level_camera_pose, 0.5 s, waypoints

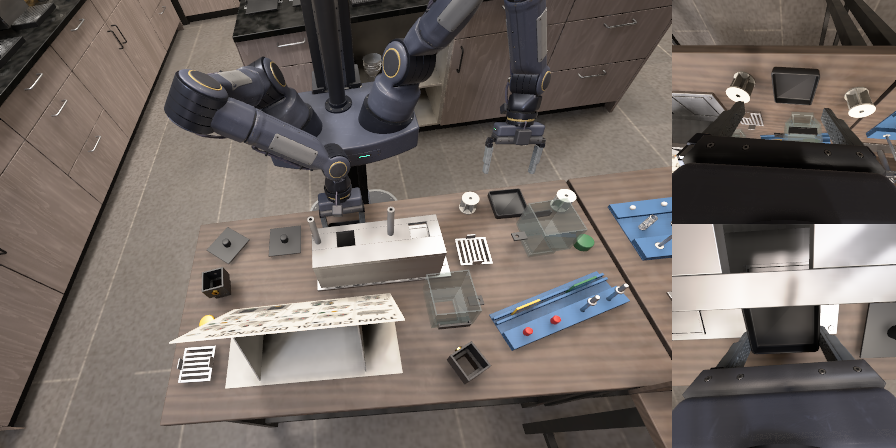R -75 779 508, 1 98 -21, -99 -1 -10, 90. L 385 722 627, -8 88 -46, 100 6 -6, 110. Base. Camera 832, -11 83 55, 99 13 0
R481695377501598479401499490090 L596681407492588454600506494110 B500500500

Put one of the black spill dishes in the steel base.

R483694375501598479400500494080 L600688409498589455600500497110 B500501500
